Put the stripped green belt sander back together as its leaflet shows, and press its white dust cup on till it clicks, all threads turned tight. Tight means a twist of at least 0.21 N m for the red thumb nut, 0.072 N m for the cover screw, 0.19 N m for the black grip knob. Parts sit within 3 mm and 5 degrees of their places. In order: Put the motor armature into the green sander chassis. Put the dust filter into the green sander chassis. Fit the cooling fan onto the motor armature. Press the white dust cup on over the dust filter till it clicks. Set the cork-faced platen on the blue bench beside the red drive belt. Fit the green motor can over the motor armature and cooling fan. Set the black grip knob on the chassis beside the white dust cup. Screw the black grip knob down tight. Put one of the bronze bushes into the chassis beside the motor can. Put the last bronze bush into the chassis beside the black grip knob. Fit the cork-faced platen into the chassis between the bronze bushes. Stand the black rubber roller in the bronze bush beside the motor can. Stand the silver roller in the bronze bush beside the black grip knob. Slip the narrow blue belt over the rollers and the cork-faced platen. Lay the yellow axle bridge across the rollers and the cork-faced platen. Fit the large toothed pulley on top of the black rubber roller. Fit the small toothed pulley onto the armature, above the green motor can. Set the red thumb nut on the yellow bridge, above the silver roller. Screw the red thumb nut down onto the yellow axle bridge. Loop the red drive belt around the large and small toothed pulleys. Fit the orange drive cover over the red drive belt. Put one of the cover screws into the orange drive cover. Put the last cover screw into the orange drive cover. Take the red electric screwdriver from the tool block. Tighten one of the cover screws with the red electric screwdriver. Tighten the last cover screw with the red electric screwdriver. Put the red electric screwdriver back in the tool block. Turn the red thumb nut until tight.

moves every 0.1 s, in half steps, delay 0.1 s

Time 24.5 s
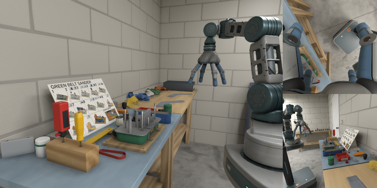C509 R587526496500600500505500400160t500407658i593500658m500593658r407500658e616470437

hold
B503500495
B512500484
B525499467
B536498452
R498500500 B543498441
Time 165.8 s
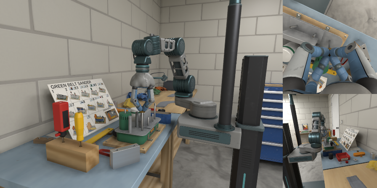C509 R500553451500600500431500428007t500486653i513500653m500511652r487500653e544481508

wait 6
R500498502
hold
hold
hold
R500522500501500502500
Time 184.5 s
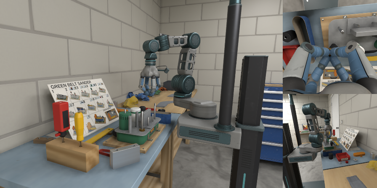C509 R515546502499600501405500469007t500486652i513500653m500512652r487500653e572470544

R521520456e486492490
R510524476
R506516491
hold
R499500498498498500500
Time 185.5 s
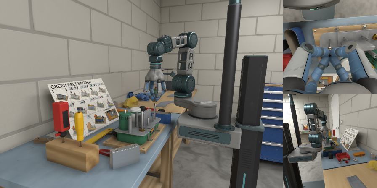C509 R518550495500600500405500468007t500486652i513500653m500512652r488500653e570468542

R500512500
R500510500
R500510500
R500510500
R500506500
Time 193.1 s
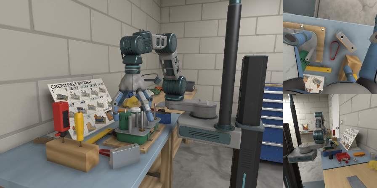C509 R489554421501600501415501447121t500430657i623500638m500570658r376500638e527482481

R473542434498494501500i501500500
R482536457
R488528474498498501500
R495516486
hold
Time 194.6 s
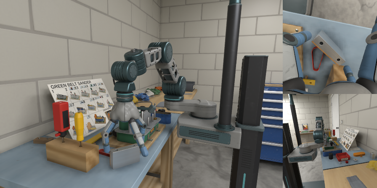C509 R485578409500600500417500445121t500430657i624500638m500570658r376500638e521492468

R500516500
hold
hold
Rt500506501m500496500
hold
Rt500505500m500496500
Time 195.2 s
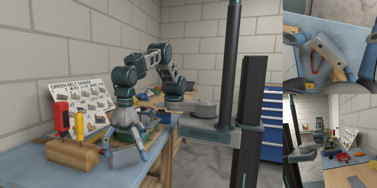C509 R485580409500600500417500445115t500434658i624500638m500568658r376500638e520492468

Rt500504500m500496500
Rt500504500m500496500
Rt500505500m500496500
Rt500499500m500496500
Rt500502500
Rt500509499i497500502m500485499r505500504
R501500502500498500500t500517498i494500505m500476497r507500506
Rt500518498i493500506m500472497
Rt500519498i493500505m500471496r507500505
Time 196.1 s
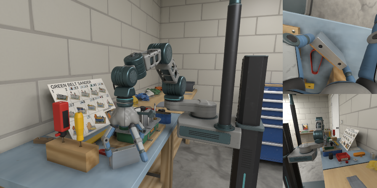C509 R485580409500600500417500444104t500439657i621500641m500563657r380500642e521492468

R500498500i493500505r507500505
Ri493500505r507500505
Ri493500505m500470496r507500505
R500496500i493500505r507500505
R500478500i493500504r507500504
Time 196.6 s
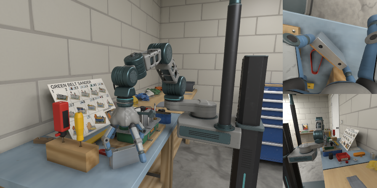C509 R485579409500600500417500444104t500440657i609500649m500563658r391500650e520492468

R500454500i493500504r507500504
R500428502500502500500i492500504r508500504
R501414504500506500500i493500504r507500504
R507420514500516500500
R512436526500528500500
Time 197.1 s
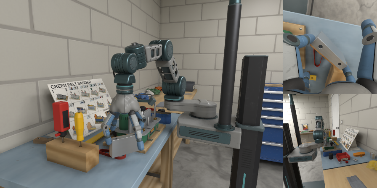C509 R485564410500600500415500447104t500440657i600500654m500563658r400500655e523486472

R517448539500544500500
R520454552500558498500
R523456557500564498500
R525454557502564500500e528478556
R525454557502564500500e526482554
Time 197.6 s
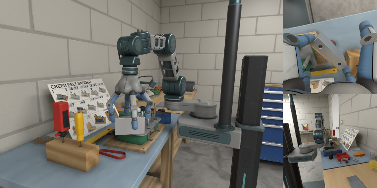C509 R490551422500600499400500491104t500440657i598500655m500563658r402500656e529479485

R525456559500564498500e525476557
R525458557500564498500
R523460557500564498500
R525464557500566498500
R524470561500566498500
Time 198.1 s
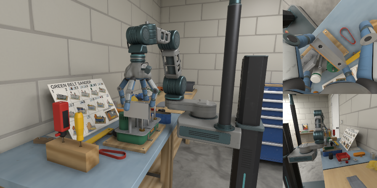C509 R497539439500600499416500554104t500440657i598500655m500563658r402500656e536473500

R525482559502566500500
R527490560502568500500
R527496560500568498500
R526498562500568498500
R526498562500568498500
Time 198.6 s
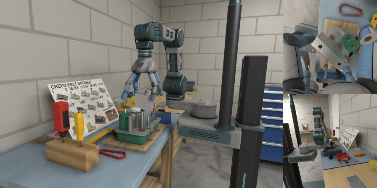C509 R504537453500600500458500591104t500440657i598500655m500563658r402500656e545469514

R525498559500568500500
R525502557500566500500
R524508555500562498500
R520516546500552498500
R514524534502538499500
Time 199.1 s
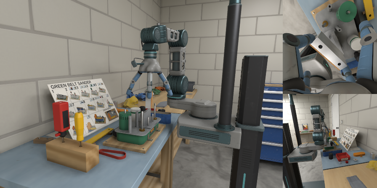C509 R510538468500600499517501599104t500440657i598500655m500563658r402500656e554468527

R509528521502524499500
R504526509500512500500
R501514504
R501504502500500500500
hold
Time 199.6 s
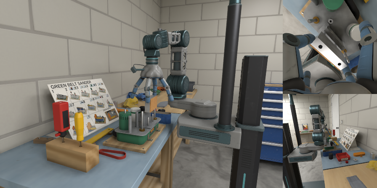C509 R512544472500600500532500595104t500440657i598500655m500563658r402500656e555468529

hold
hold
R499502498500502500500
R497506497
R499510498
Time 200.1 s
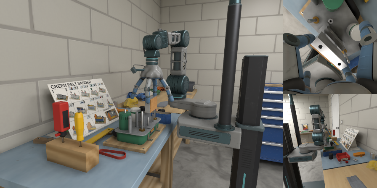C509 R511545472500600500532500595104t500440657i598500655m500563658r402500656e555468529

R500510500
R500510500
R500510500
R500510500
R500510502
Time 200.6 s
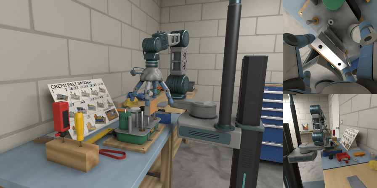C509 R512548472500600500532500595104t500440657i598500655m500563658r402500656e554468528

R500510500
R500510500
R502510500
R502510500
R500510500
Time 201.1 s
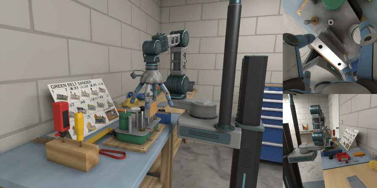C509 R512551472500600500532500595104t500440657i598500655m500563658r402500656e554468528

R500510500
R500510500
R500508500
R500506500
hold
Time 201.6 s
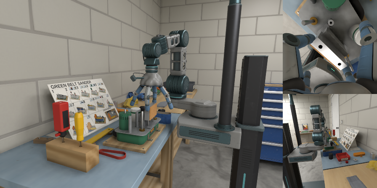C509 R511554472500600500532500595104t500440657i598500655m500563658r402500656e553468527

hold
hold
R500520500
R500540500
R500540500
R502526500
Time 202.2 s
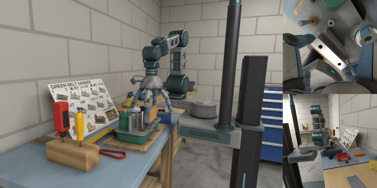C509 R511560472500600500532500595104t500440657i598500655m500563658r402500656e552468525

R502512500
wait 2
Rt500514499i499500500m500478498
Rt500505500m500492500
Rt500499500i501500500m500501500
Rt500497500i501500500m500503500
Rt500497500m500503500
hold
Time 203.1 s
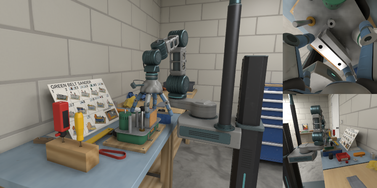C509 R512562472500600500532500595111t500437657i599500655m500566658r402500656e552468525

R500498500
R500486500t500498500i512500493m500499500r487500493
R500472500i518500489m500499500r483500490
R500460500i518500488r484500490
R500456500i514500490r488500491
R500464500i510500492r490500492
